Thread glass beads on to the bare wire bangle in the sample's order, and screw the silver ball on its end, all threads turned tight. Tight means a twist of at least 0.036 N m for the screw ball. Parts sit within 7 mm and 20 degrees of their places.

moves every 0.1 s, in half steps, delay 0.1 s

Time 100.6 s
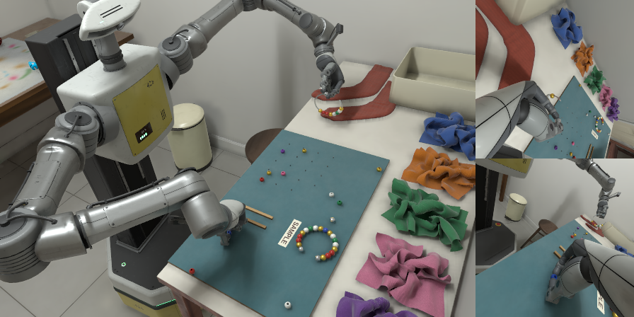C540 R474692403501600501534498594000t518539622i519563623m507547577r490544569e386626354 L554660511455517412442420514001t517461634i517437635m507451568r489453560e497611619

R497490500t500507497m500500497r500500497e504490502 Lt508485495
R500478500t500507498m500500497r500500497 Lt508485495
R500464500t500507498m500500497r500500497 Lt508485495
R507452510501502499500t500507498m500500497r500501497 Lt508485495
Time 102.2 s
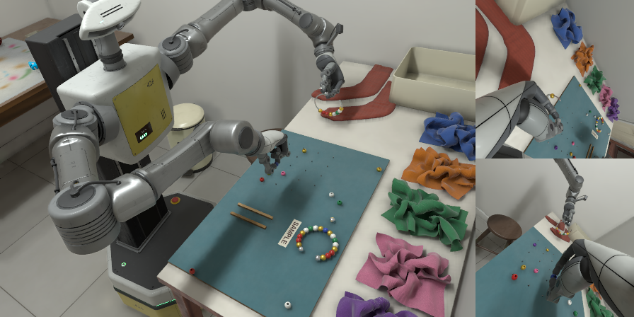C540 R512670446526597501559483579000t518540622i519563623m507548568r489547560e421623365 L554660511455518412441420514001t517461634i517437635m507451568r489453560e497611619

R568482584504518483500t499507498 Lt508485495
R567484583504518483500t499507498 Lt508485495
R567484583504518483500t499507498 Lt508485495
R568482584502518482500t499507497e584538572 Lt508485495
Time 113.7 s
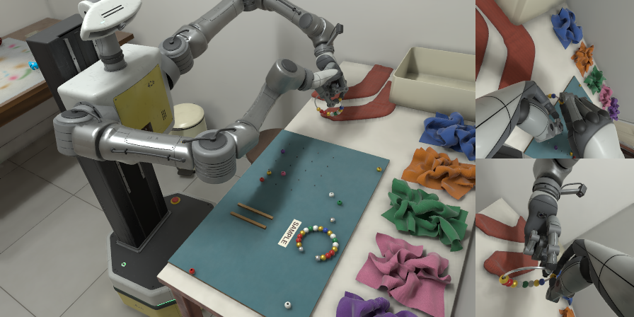C540 R564665504551585491575460553000t518541622i519564624m507549567r489546561e470641421 L554660511455517412442420514001t517461634i517437635m507451568r489453560e497611619

Rt499507498 Lt508485495
Rt500504499i501496498 Lt508485495
Rt500501500i500499500 Lt508485495
Rt500499500i500501500 Lt508485495
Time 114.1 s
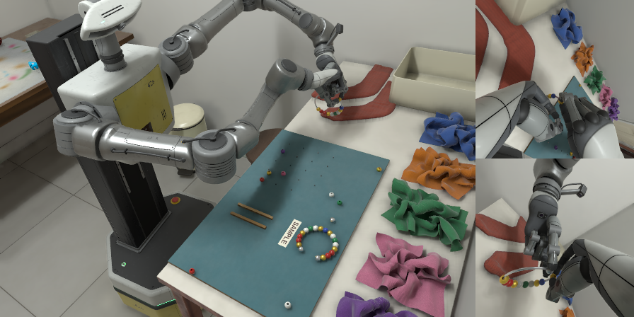C540 R563665505551585491575460553000t518540622i519564624m507549567r489546561e470642421 L554660511455517412442420514001t517461634i517437635m507451568r489453560e497611619

Lt508485495
Rt500499499i500501499 Lt508485495
Rt500499499 Lt508485495
Rt499496500i499504500 Lt508485495
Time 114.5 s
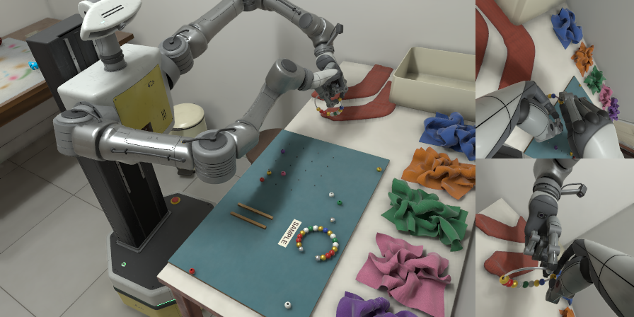C540 R563665505551585491575460553002t518539622i518566623m507549567r489546561e470642421 L554660511455517412442420514001t517461634i517437635m507451568r489453560e497611619

Rt499494500i499505500m500499505r500498505 Lt508485495
Rm500498508r500497507 Lt508485495
Ri500501500m500499509r500497507 Lt508485495
R493492498i500499500m500500506r500499505 Lt508485495
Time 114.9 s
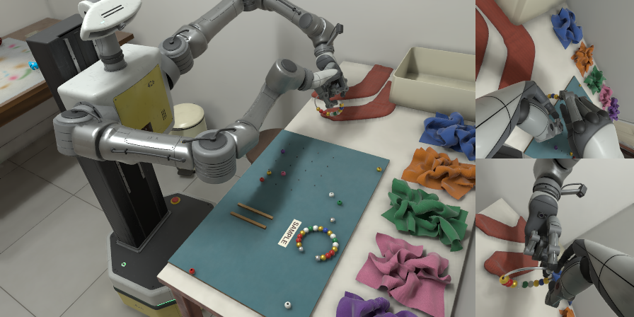C540 R563665505551585491575460553009t517533622i518571623m507547574r489544566e470642421 L554660511455517412442420514001t517461634i517437635m507451568r489453560e497611619

R486482499m500500505r500500504 Lt508485495
R477476486m500500502 Lt508485495
R465482461m500500502 Lt508485495
R458496433501500501500 Lt508485495
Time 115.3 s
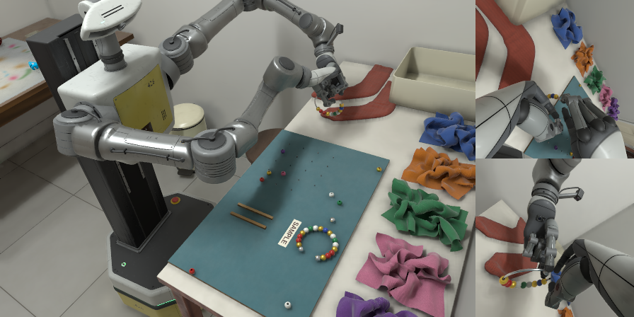C540 R560661503552585491575460553009t517533622i518570623m507547579r489543571e468640417 L554661511455517412442420514001t517461634i517437635m507451568r489453560e497611619

R459508410502500509500e463502418 Lt508485495
R467518398502500514500e459494416 Lt508485495
R474524394503500519500e457488420 Lt508485495
R481532393503500524500e455486427 Lt508485495
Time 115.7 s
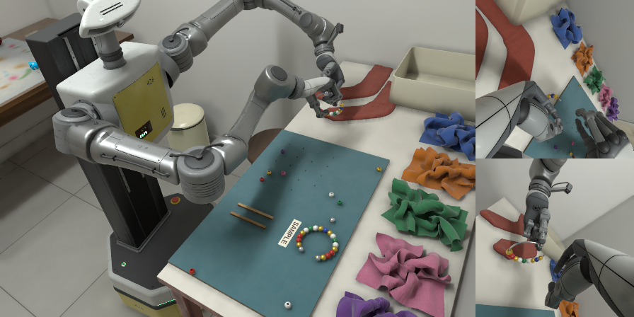C540 R552664484546588492577464553009t517532622i518570623m507547580r489543571e460640399 L554661511455517412441420514001t517461634i517437635m507451568r489453560e497611619

R487524393504500526500e459474437 Lt508485495
R488526392506502527500 Lt508485495
R487528390506502527500 Lt508485495
R487528390506500527500 Lt508485495
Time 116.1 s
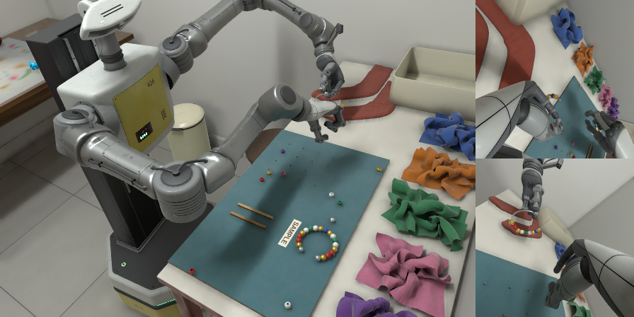C540 R549671462529595496583477551009t517532622i518570623m507547580r489543571e450636386 L554660511455517412442420514001t517461634i517437635m507451568r489453560e497611619

R487528393504500526500 Lt508485495
R488528397503500524500 Lt508485495
R489526407503500524500 Lt508485495
R491520422503502521500 Lt508485495
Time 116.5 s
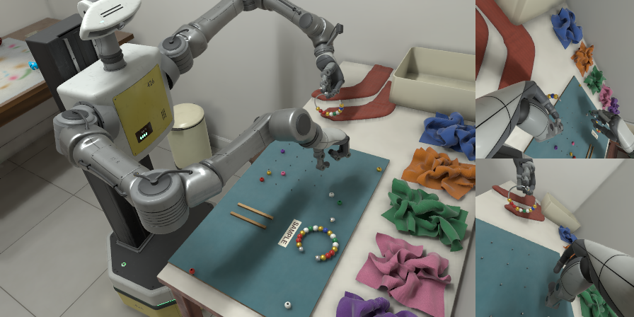C540 R546678440512599499586490551009t517532622i518570623m507547580r489543571e444633379 L554660511455517412441420514001t517461634i517437635m507451568r489453560e497611619

R492514440502502514500 Lt508485495
R493510463501500510500 Lt508485495
R494504481 Lt508485495
Lt508485495
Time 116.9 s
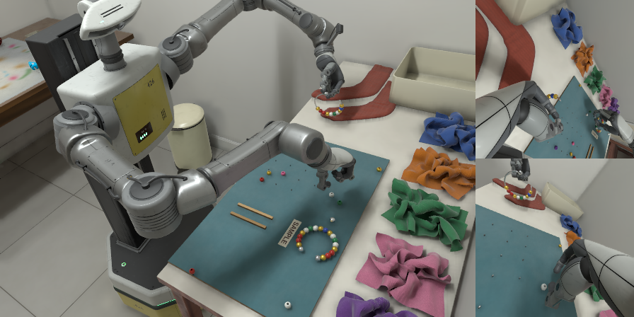C540 R545681429502600501586498550009t517532622i518570623m507547580r489543571e442632378 L554660511455517412442420514001t517461634i517437635m507451568r489453560e497611619

Lt508485495
Lt508485495
R499506501 Lt508485495
R499524501e503508503 Lt508485495
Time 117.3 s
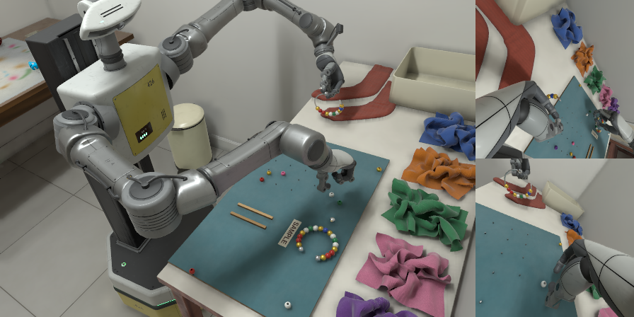C540 R545681429501600501586498550009t517532622i518570623m507547580r489543571e442633378 L554660511455517412442420514001t517461634i517437635m507451568r489453560e497611619

R499538501 Lt508485495
R497540500 Lt508485495
R496536501 Lt508485495
R496528501 Lt508485495
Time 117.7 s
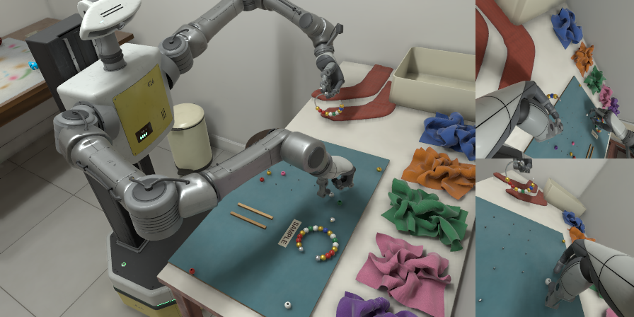C540 R545689429501600501587499550009t517532622i518570623m507547580r489543571e442636378 L554661511455517412442420514001t517461634i517437635m507451568r489453560e497611619

R499518501 Lt508485495
Lt508485495
R497500500 Lt508485495
Lt508485495
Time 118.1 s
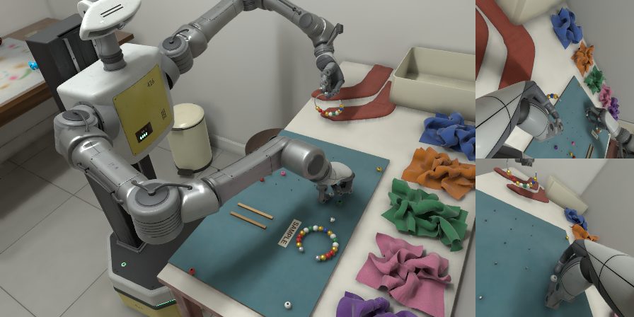C540 R545692430501600501587498550009t517532622i518570623m507547580r489543571e443638378 L554660511455517412442420514001t517461634i517437635m507451568r489453560e497611619

Lt508485495
Rt500502500i500497500 Lt508485495
Rt501504500i501495500 Lt508485495
Lt508485495
Rt501504500i501495500 Lt508485495
Rt500504500i500495500 Lt508485495
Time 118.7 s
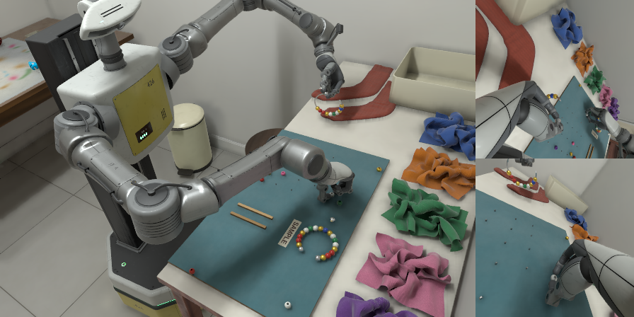C540 R545692430501600501587498550003t517536622i519565624m507547580r489543571e443638378 L554660511455517412442420514001t517461634i517437635m507451568r489453560e497611619

Rt501504500 Lt508485495
Rt500501500i500499499 Lt508485495
Rt500503499i501496498m500500499r500500499 Lt508485495
Rt500506497i501493496m500500496r500500497 Lt508485495
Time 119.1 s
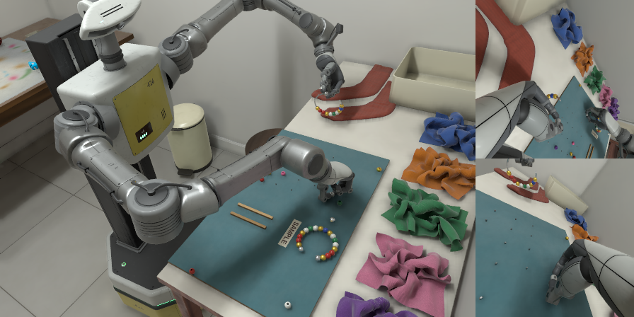C540 R545692430501600501587498550001t518538622i519564623m507547580r489543571e443638378 L554660511455517412442420514001t517461634i517437635m507451568r489453560e497611619

Rt500507497 Lt508485495
R497496500t500508497i501493497m500500497r500500497 Lt508485495
R497488500t500507498i501494498m500500497r500500497 Lt508485495
R497478500t500507498m500500497r500500497 Lt508485495
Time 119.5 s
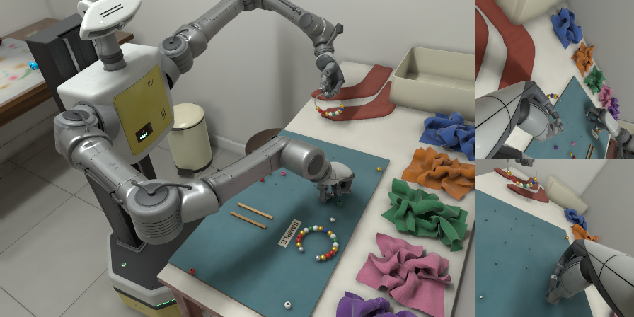C540 R545692429501600501587498550000t518539621i519562623m507547575r489543567e442637378 L554661511455517412442420514001t517461634i517437635m507451568r489453560e497611619

R497466500t500507498m500500497r500500497 Lt508485495
R498456507500500497500t500507498i501493497m500500497r500501497 Lt508485495
R500444524499500493500 Lt508485495
R502440547498500489500t500507498m500500497r500501497 Lt508485495
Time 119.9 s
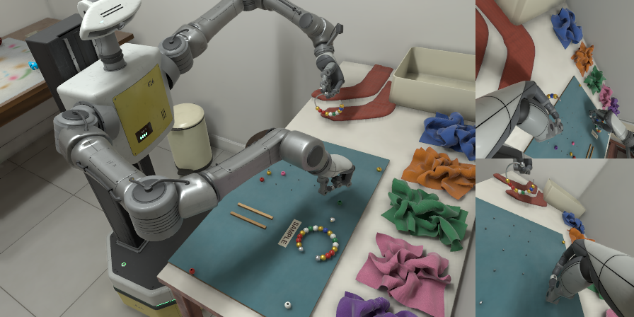C540 R545683432504600500586497550000t518539622i519562623m507547571r489544563e443634378 L554660511455517412442420514001t517461634i517437635m507451568r489453560e497611619

R504448572497500484500 Lt508485495
R506458589495500480500t500507498m500501497r500501498 Lt508485495
R508466598495500477500t500507497r500502499e530502530 Lt508485495
R508468598497498476500t500507497e532510533 Lt508485495
